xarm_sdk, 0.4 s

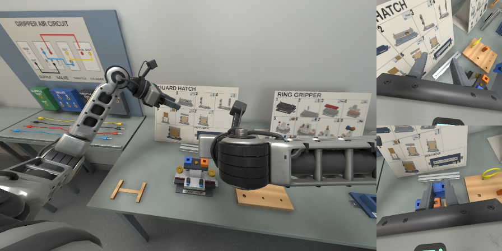R 405 60 224, 75 26 -61, 33 -94 0, 21. L 512 255 260, 60 -55 -59, -68 -74 0, 50. Base. Head 22 38. Camera 120 33 495, 73 30 -61, 38 -92 0
right.set_servo_cartesian([404.6, 60.1, 223.7, 179.7, -52.7, 19.7])
right.set_gripper_position(163)
left.set_servo_cartesian([512.1, 254.5, 259.9, -179.7, -54.2, -42.8])
left.set_gripper_position(385)
base.move(0.0, 0.0, 0.0)
head.move(22.5, 37.7)

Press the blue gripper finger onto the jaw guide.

right.set_servo_cartesian([372.6, 127.3, 199.3, 179.7, -53.7, 16.6])
right.set_gripper_position(1)
left.set_servo_cartesian([512.0, 254.8, 259.8, -179.8, -54.2, -42.7])
base.move(0.1, 0.1, 0.0)
